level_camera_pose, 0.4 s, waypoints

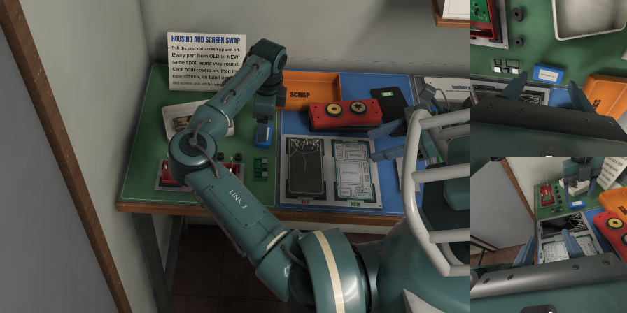R 290 862 733, -86 51 5, 6 1 100, 52. L 67 956 881, 0 100 1, 15 -1 99, 80. Base. Camera 1010, 0 77 63, 100 0 0
R572716433414551505506501600052 L517739470500600501515499599080 B500500500

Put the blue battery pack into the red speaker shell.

L517748470500600500515500599080
